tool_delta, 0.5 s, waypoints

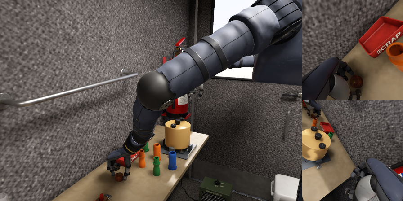R 241 328 1197, 0 100 1, -100 0 -2, 19, tips 15 23 124, 15 70 125, 6 43 74, -9 40 66, -21 39 60. L -138 523 754, -9 98 -15, 88 0 -48, 26, tips 15 -18 124, 15 -75 125, 6 -44 74, -10 -40 66, -21 -39 60. Base. Camera 1305, 0 27 96, 100 2 0

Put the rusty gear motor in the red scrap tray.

R500500500500500500499t500500500i500500500m500500499r500500500l499500500 L500500500500500500490t500496500i501509500m500500501r500500501l500499500 B500500500
